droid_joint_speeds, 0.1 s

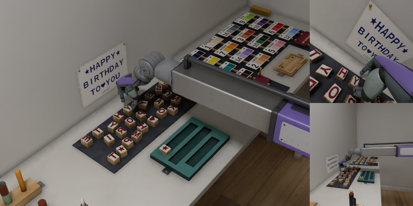R joints -8 88 287 -3 -51 6, 919 134 851, 0 0 -100, 100 7 0, 18, tips 15 22 122, 15 73 123, 6 36 87, -9 31 78, -19 32 70. Torso joints 584. Base. Camera 38 776 1743, 58 -51 -64, -67 -74 -2

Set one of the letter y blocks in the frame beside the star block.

[-0.01, -0.04, 0.004, -0.04, 0.02, 0.06, 0.82, 0.000, 0.000, 0.000, 0.000, 0.000, 0.000, 0.000, 0.000, 0.000, 0.000, 0.000, 0.000, 0.000, 0.000, 0.000, 0.000, 0.000, 0.000, 0.00]
